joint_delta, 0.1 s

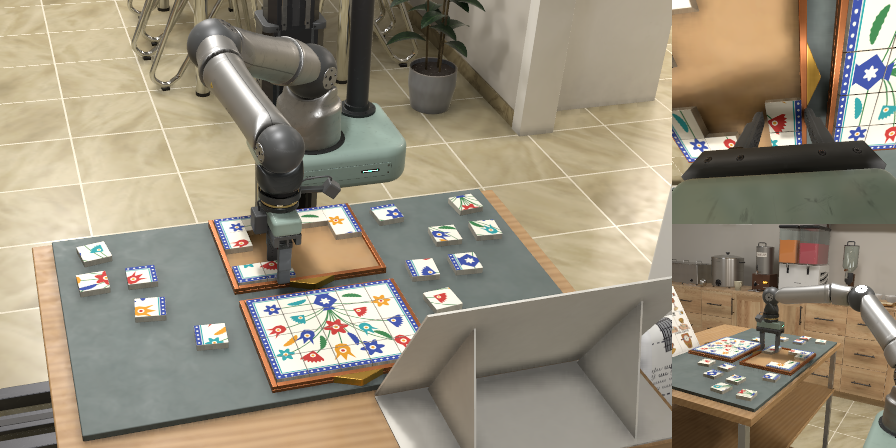R joints 54 61 70 72 -56 82 -80, 627 -224 37, 0 0 -100, 100 0 0, 58. Torso joints 361. Base. Camera 2057 -615 1069, -80 27 -54, 30 95 5

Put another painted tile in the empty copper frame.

R499499500498501502499500 B500500500
